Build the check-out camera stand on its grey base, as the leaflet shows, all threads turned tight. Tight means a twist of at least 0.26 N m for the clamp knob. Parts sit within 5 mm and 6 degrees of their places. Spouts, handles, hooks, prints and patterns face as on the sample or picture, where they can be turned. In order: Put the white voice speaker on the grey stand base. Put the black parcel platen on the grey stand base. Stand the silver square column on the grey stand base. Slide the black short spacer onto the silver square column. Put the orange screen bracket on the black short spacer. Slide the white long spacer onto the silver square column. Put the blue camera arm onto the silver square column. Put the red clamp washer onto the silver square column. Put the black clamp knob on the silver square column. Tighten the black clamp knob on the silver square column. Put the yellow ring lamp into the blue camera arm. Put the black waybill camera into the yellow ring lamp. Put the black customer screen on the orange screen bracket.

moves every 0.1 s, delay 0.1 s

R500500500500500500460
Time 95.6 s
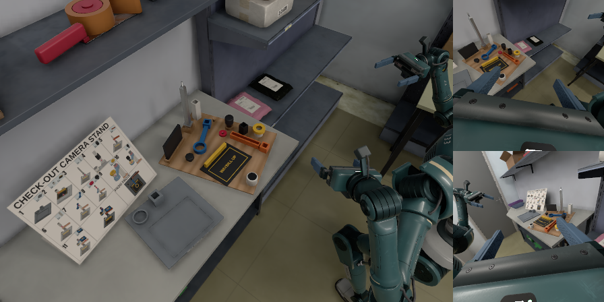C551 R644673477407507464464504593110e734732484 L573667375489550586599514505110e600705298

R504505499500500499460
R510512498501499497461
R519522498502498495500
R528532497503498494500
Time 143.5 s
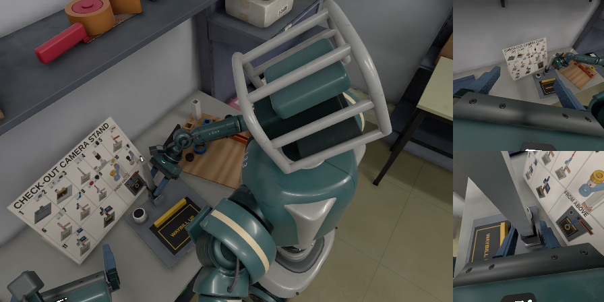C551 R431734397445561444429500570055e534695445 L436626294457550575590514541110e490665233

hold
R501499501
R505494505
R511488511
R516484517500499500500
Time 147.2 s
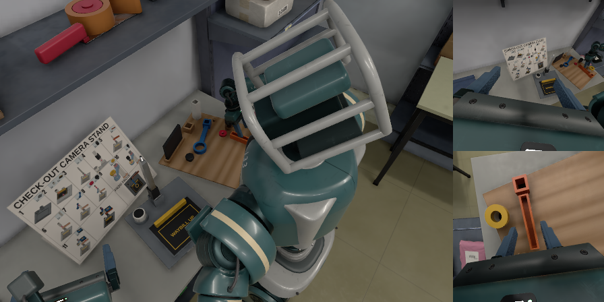C551 R518742472530594484451500413049e573670471 L436626294457550575590514541110e490665233

R502508498
R505517497
R507523496
R508525495
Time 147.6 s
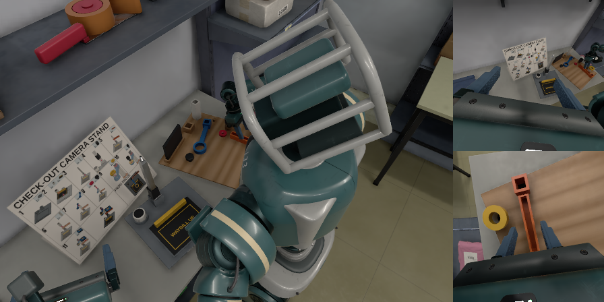C551 R520747471530594484451501413049e573672470 L436626294457550575590514541110e490665233

R506521496500500501500
R504515497
R503507499
R501502499
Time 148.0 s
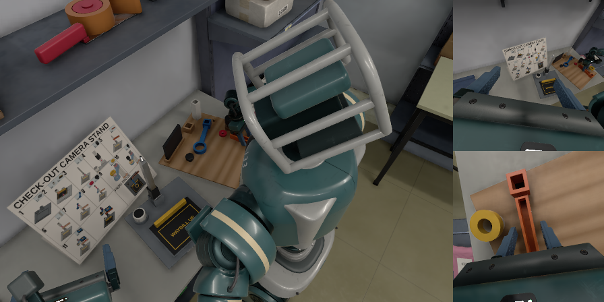C551 R522754470529594484451500413049e574674470 L436626294457550575590514541110e490665233

hold
R500500500500500500469
hold
hold
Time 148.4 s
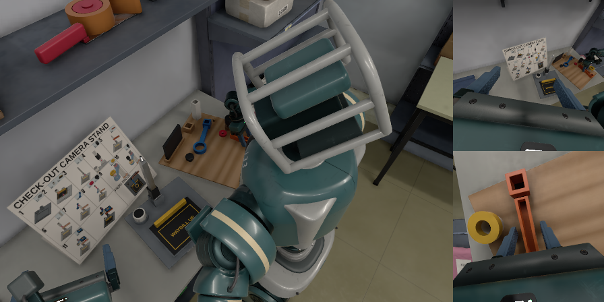C551 R522755470529594484451500413038e574674469 L436626294457550575590514541110e490665233

hold
hold
hold
R500498500
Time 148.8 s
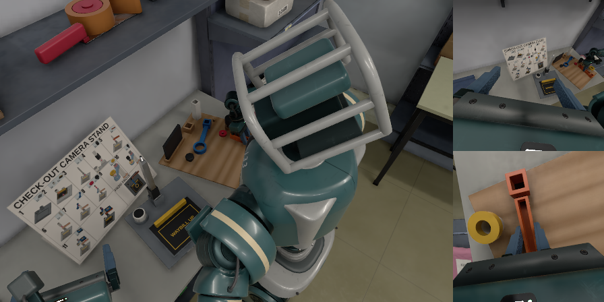C551 R522755470529594484451500413024e574674470 L436626294457550575590514541110e490665233

R500491500
R499483500500501500500
R498481499500502500500
R496483497500504500500
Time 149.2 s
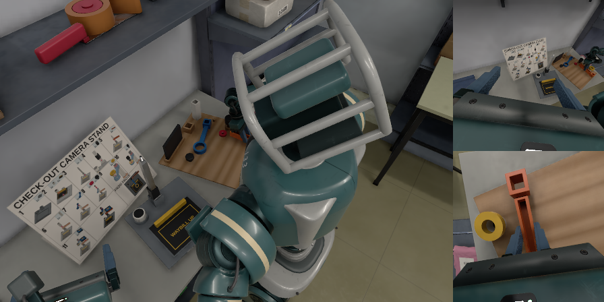C551 R522750470529594484451500413024e575673470 L436626294457550575590514541110e490665233

R493485494500509500500
R489486491500513499500
R486486489500515499500
R483483486499517500500
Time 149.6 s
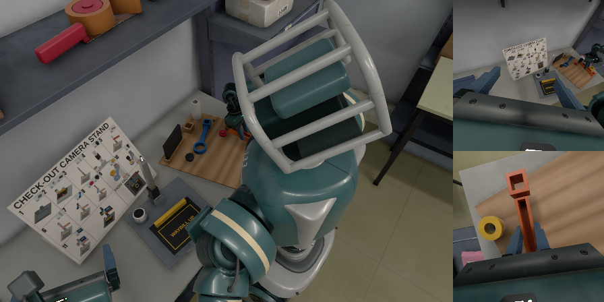C551 R518743467527594480438501421024e575671471 L436626294457550575590514541110e490665233

R482480485500518500500
R480478484500518500500
R479477483500518500500
R478475482500518500500
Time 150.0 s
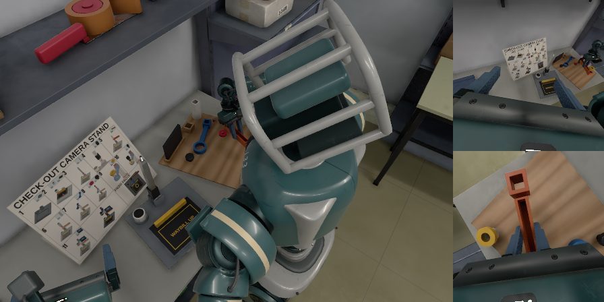C551 R509733459519594473417501444024e572670471 L436626294457550575590514541110e490665233

R477472482500518500500
R476470481499518500500
R474468480499518500500
R473466479500518500500
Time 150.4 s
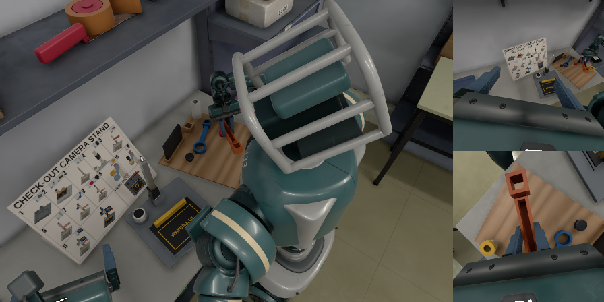C551 R500722452512594469406500465024e568669472 L436626294457550575590514541110e490665233

R471463478500518500500
R471462478500518500500
R470463477500518500500
R470465477500518500500
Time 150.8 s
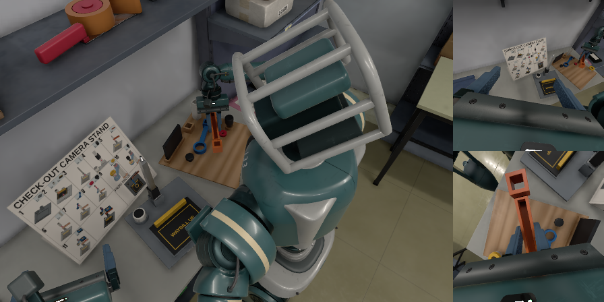C551 R487706442503594467400500491024e560666472 L436626294457550575590514541110e490665233

R469468477500519500500
R470471478500519500500e473488496
R470474478500518500500e474488495
R470476478500518500500e475488494
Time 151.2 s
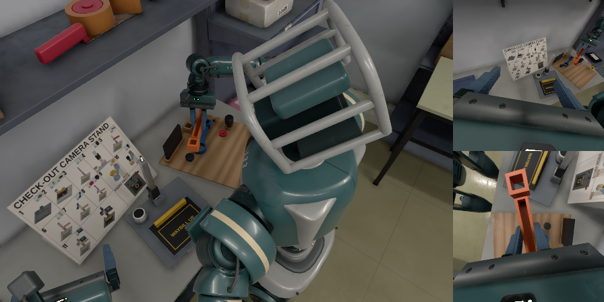C551 R474693432494594467402500519024e548662470 L436626294457550575590514541110e490665233

R471480478500518500500
R471483478500518501500
R471486478500518501500
R472487479500518500500
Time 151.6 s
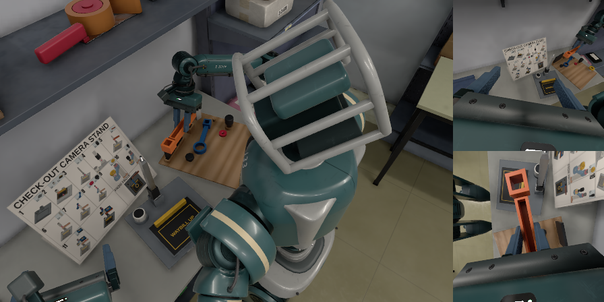C551 R461684422485594470411500545024e536657467 L436626294457550575590514541110e489665233

R473490480500518500500
R474492481500517501500
R480495485500513501500
R487498490500509500500
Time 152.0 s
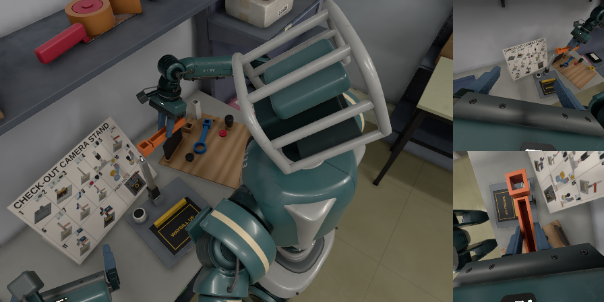C551 R450680414477594475425500566024e525653461 L436626294457550575590514541110e489665233

R494499495
hold
R500500500500500501500
hold
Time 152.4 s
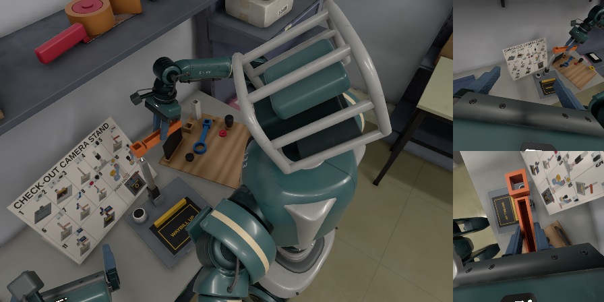C551 R447680412476594476429500570024e522652459 L436626294457550575590514541110e489665233

hold
R500502500499499500500
R500505499
R500509499
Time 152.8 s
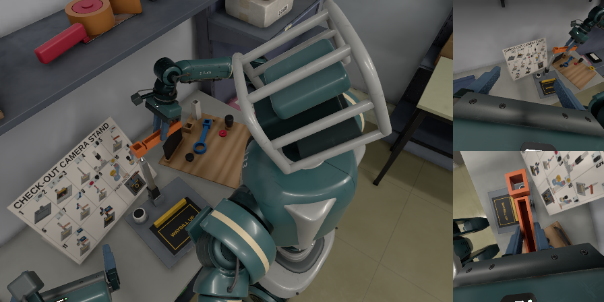C551 R447680412476594475428500570024e522653459 L436626294457550575590514541110e489665233

R500512500
R500513500
R500514500
R500521500
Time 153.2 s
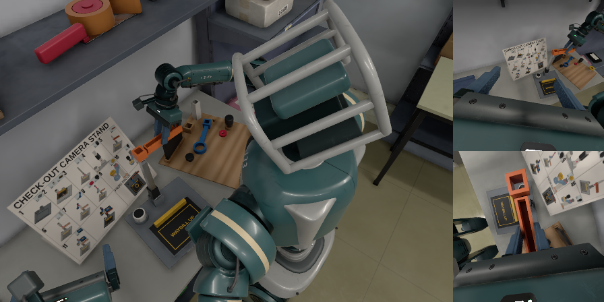C551 R447686412476594475428500570024e523655459 L436626294457550575590514541110e489665233

R500530500
R500535500
R500537500
R500538500
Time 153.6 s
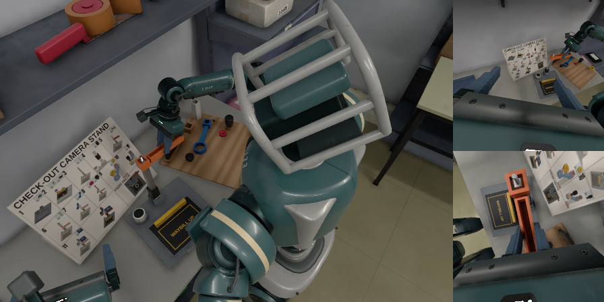C551 R447699412476594475428500570024e525661459 L436626294457550575590514541110e489665233

R500538500
R500537500
R500537501
R500537500
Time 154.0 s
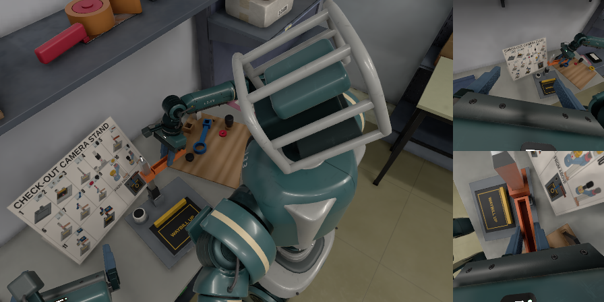C551 R447716412476594475428500570024e527669458 L436626294457550575590514541110e489665233

R500534500
R500525500
R500515500
R500507500
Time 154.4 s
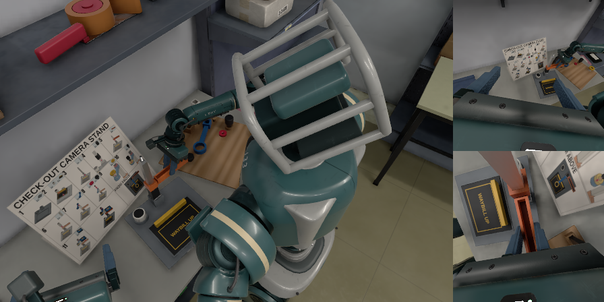C551 R447729412476594475428500570024e528675456 L436626294457550575590514541110e489665233

hold
hold
R500501500500500499525
hold
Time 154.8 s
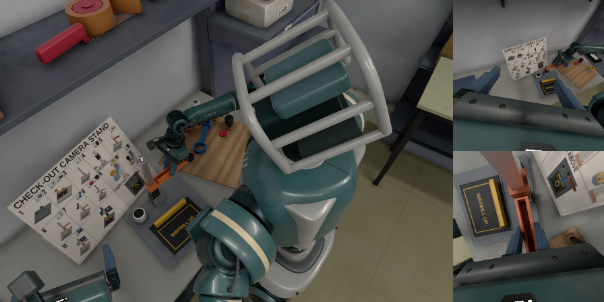C551 R447730412475594475428500570024e528676456 L436626294457550575590514541110e489665233

hold
hold
hold
R500499500
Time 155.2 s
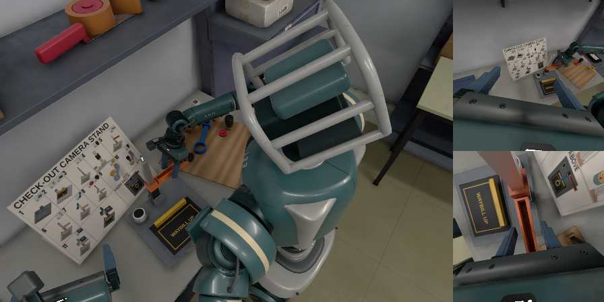C551 R447730412476594475428500570049e528676456 L436626294457550575590514541110e489665233

R501498500
R502491502
R504483505
R506476508
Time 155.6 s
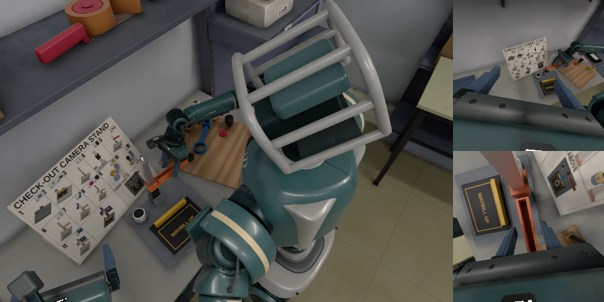C551 R448726413476594475428500570049e529675457 L436626294457550575590514541110e489665233

R507473510500501500500
R506482510500504500500
R503493510500507500500
R502500515499511500500
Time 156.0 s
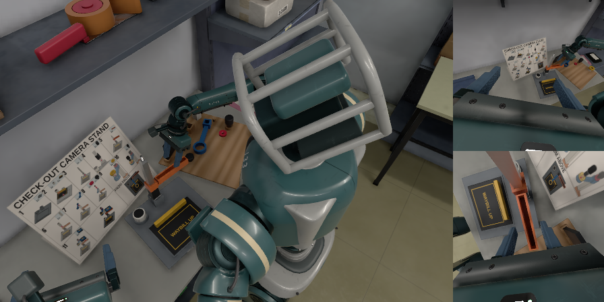C551 R450718417475594476431500573049e531671460 L436626294457550576590514541110e489665233

R503502520499515501500
R504503525500517501500
R505502529500518501500
R505502532499519501500
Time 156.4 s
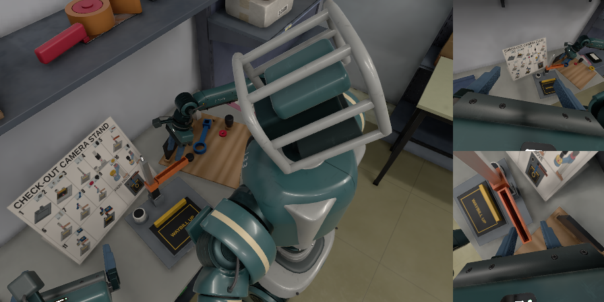C551 R452719426469593482449500586049e537672463 L436626294457550576590514541110e489665233

R505503533499519501500
R506504535500518501500
R507504538500518501506
R508504542500518501500
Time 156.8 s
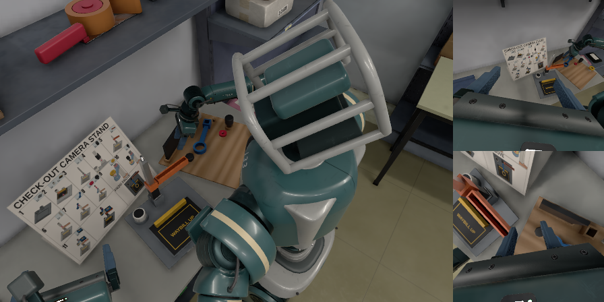C551 R454720441463593490475500597049e545672466 L436626294457550576590514541110e489665233

R508504544500518501500
R509504545500518501500
R509504545500519501500
R509504546500519501500
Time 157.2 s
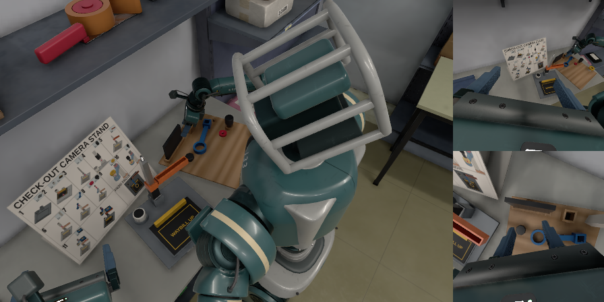C551 R458722460460592500503501600055e553671469 L436626294457550576590514541110e489665233

R509505546501518501500
R509505545501518501500
R509504545501519501500
R510504545500519501500
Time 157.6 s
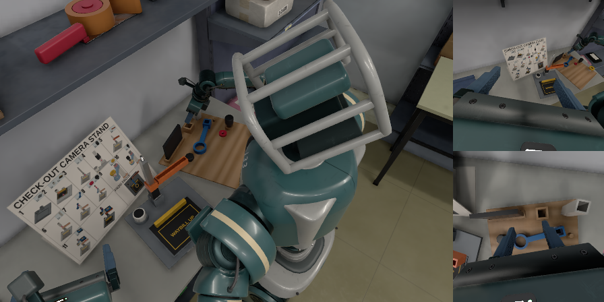C551 R463724483461591514534501594055e558671470 L436626294457550576590514541110e489665233

R510504544500518501500
R510504544501518501500
R508503540501517501500
R506502530501513500500
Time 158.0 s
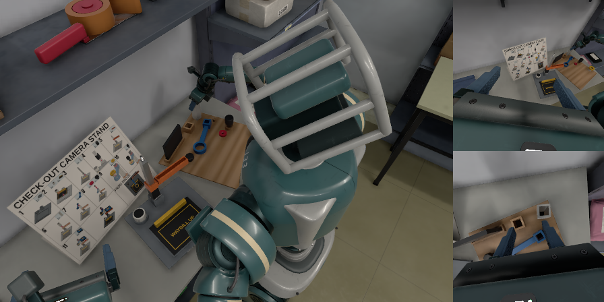C551 R467725499464590523555501583055e559671470 L436626294457550575590514541110e489665233

R505501521501508500500
R503501510501504500500
hold
hold
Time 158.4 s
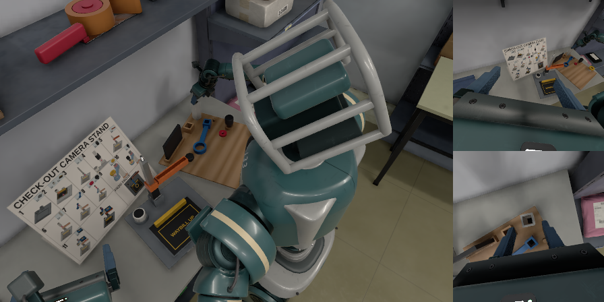C551 R468726507466590527564501577055e558671470 L436626294457550575590514541110e489665233

R499500499500500500500
hold
R498504501
R496512504
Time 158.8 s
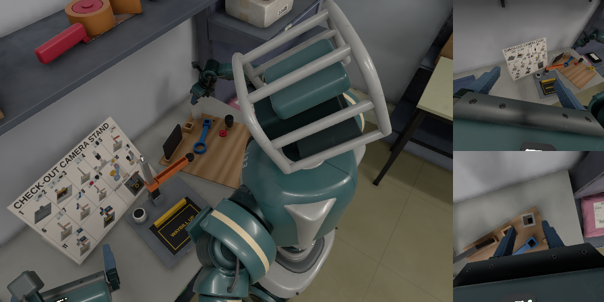C551 R468726507466590527564501577055e557671470 L436626294457550575590514541110e489665233

R493520505
R491524507
R492522506
R494517505
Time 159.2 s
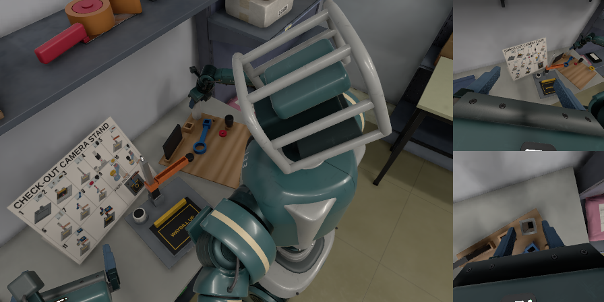C551 R464735510466590527564501577055e551674467 L436626294457550575590514541110e489665233

R497511503
hold
hold
R500499500500500500468
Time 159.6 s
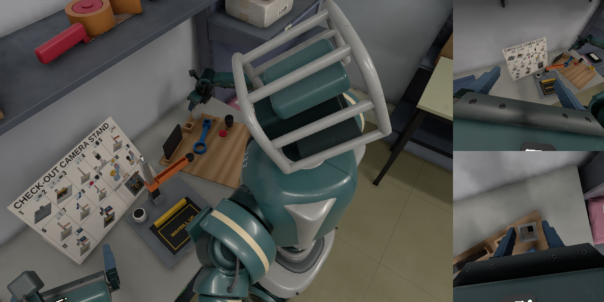C551 R464738511466590527564501577055e549676466 L436626294457550575590514541110e489665233

hold
R499500500
hold
hold
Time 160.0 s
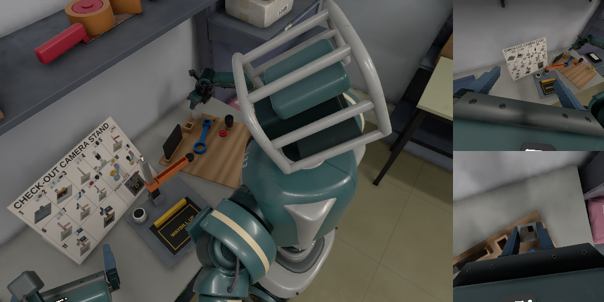C551 R463738511466590527564501577030e549676466 L436626294457550575590514541110e489665233

hold
R500498500
R500491500
R500482500500500500504
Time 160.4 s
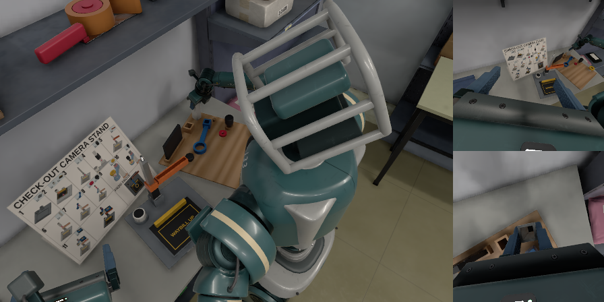C551 R463737511466590527564501577029e549675467 L436626294457550575590514541110e489665233

R500475500
R500472500
R499476495
R496481489500501500500
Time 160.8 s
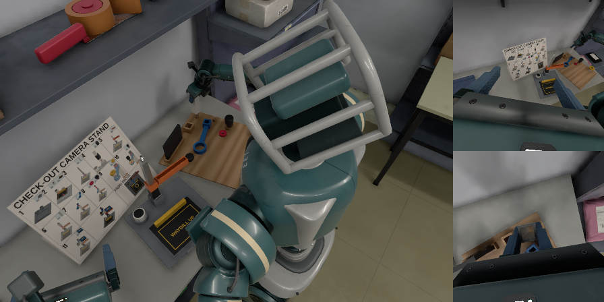C551 R463726510466590527564501577029e551671469 L436626294457550575590514541110e489665233

R493479478
R491474468500501500500
R489472461500501500500
R488472458
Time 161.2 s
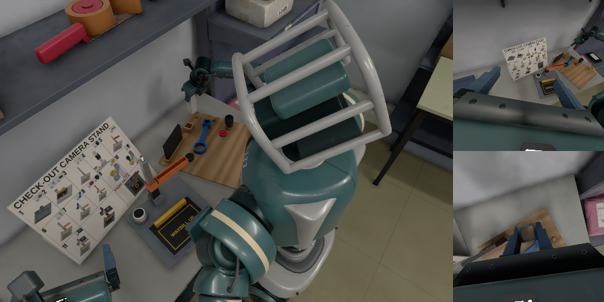C551 R460717499467590528565501576029e552669470 L436626294457550575590514541110e489665233

R488473457500501499500
R488472457
R487473456500501500500e482490497
R487474457e481490496
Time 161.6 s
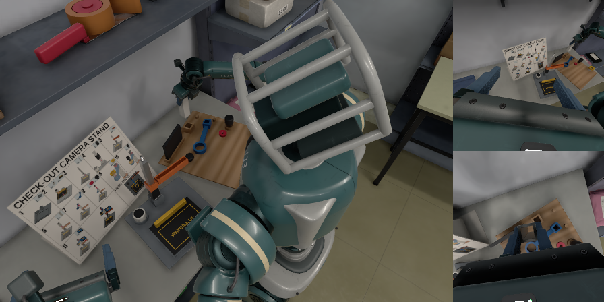C551 R455705480467590529566500575029e547666469 L436626294457550575590514541110e489665233

R488474456e477490494
R488474456499501500500
R487474455
R487475455
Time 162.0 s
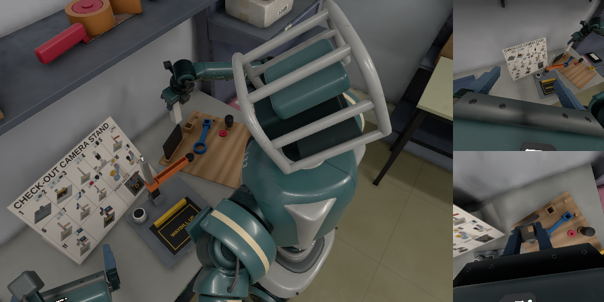C551 R450694461468590529567501574029e538662467 L436626294457550575590514541110e490665233

R487475455
R488475456
R488476456500501500500
R487476455e471479480
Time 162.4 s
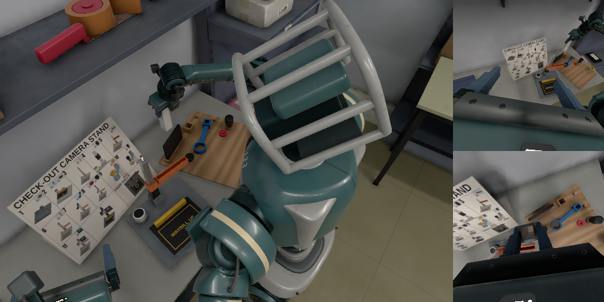C551 R444683441468590528568501574029e525657461 L436626294457550575590514541110e489665233

R487476455e472470479
R488476454e474466477 Le499502500
R488477455500501500500e476466474
R487477455e477466470
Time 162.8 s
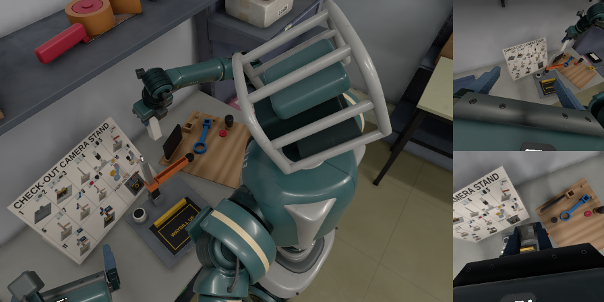C551 R438671419468590529569501573029e511642448 L436626294457550575590514541110e489665233

R487480455500501500500e479470467
R488483457e482475467
R491489466500501500500e486483472
R494495477
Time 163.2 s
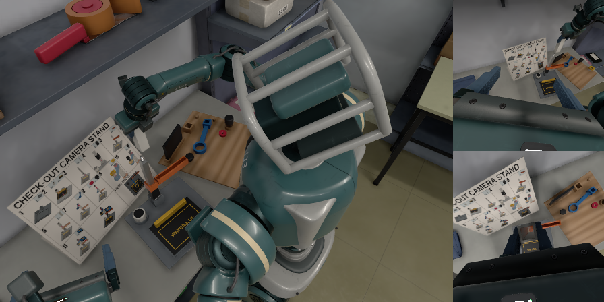C551 R433664401469590530570500572029e503631434 L436626294457550575590514541110e489665233

R497499490499501500500
R499500497
R500500500
hold
hold
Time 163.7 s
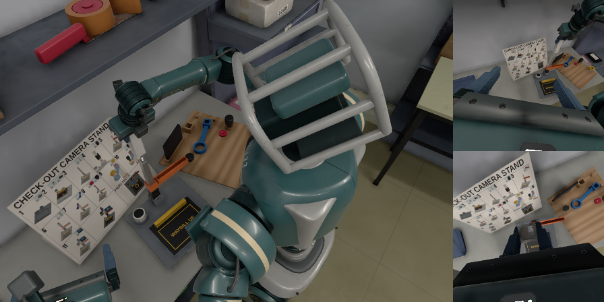C551 R432664398469591529570501571029e501630432 L436626294457550575590514541110e489665233

R501503501
R502506502499500501500
R502509501
R501511501
R500511500
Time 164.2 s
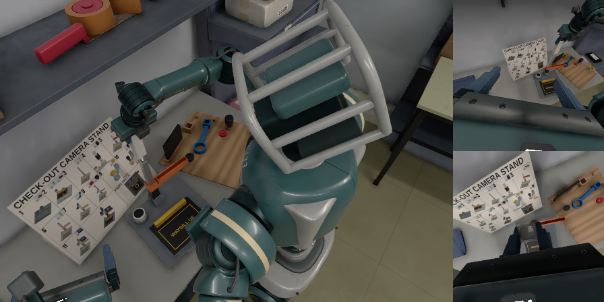C551 R432666399469591528570502571029e502632433 L436626294457550575590514541110e489665233

R500512500
R500517500
R500523500
R500529500
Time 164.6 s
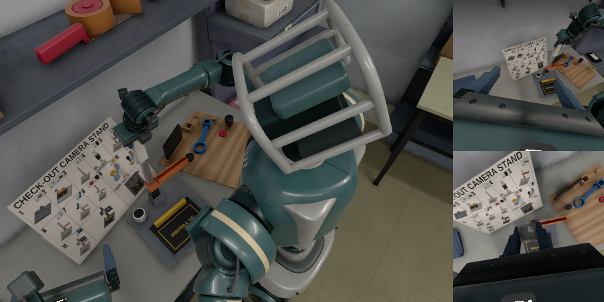C551 R432672399469591528570502571029e502635434 L436626294457550575590514541110e489665233

R499532500
R500533500
R500533499
R500533499
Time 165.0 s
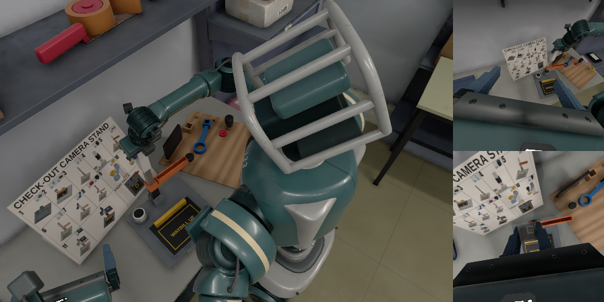C551 R432688399469591528571502571029e502644435 L436626294457550575590514541110e489665233

R500532500
R500530500
R500528500
R500521500
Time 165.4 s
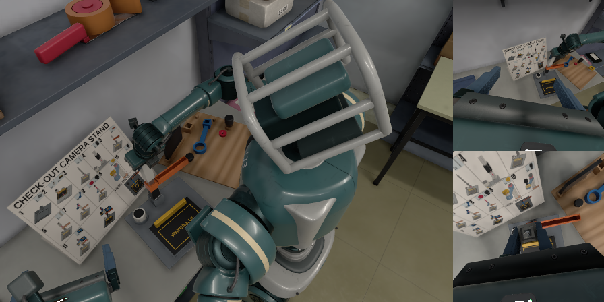C551 R432700399469591528571502571029e502649435 L436626294457550575590514541110e489665233

R500512500
R500505500
hold
hold
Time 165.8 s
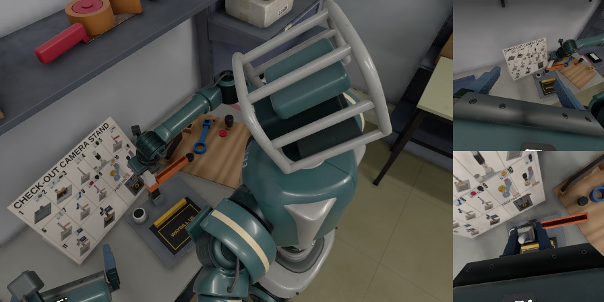C551 R432706399469591528571502571029e502652435 L436626294457550575590514541110e489665233

hold
R500501500500500500525
hold
hold
R500500500
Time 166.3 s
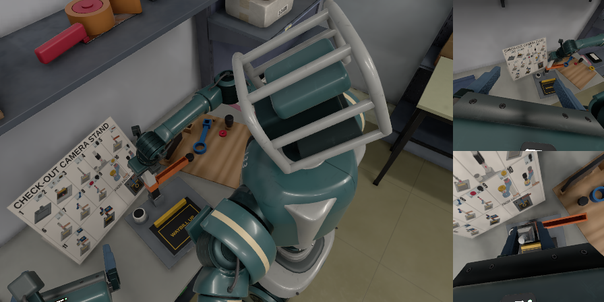C551 R432706399469591529570502571044e502652435 L436626294457550575590514541110e489665233

hold
hold
R502496498
R505488496
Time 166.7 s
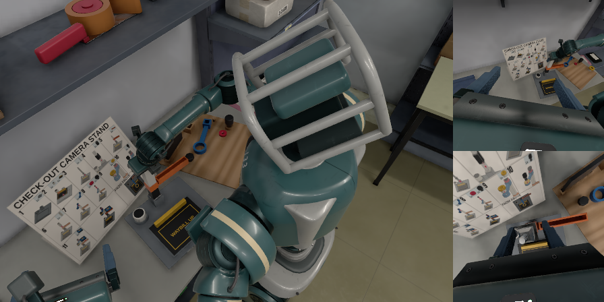C551 R432706399469591528571502571054e502652435 L436626294457550575590514541110e489665233

R507478494
R507470493
R503467496500501499500
R496470503
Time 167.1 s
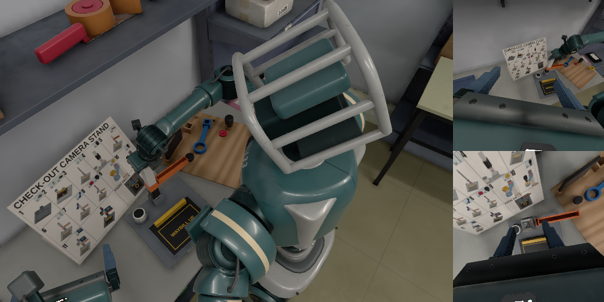C551 R435696396469591528571502571054e502648436 L436626294457550575590514541110e489665233

R489470512500502499500
R485466522499505499500
R487468530499506499500
R494478536499508499500
